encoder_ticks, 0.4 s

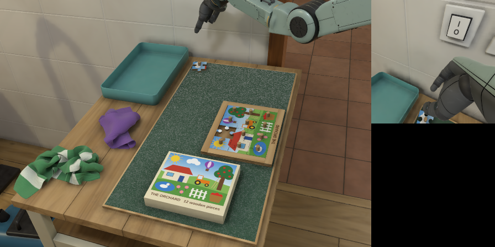R joints -1 52 46 -17 -57 64, 937 -9 1016, 34 28 -89, 64 -77 0, 17, tips 19 31 149, 20 81 151, 8 53 90, -13 48 79. Torso joints 707. Camera -191 860 1674, 64 -44 -62, -60 -80 -6
2039,2640,2574,1854,1400,2779,17,19,31,149,20,81,151,8,53,90,-13,48,79,707

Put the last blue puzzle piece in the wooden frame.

2039,2639,2585,1855,1390,2776,17,19,31,149,20,81,150,7,53,90,-13,48,79,665
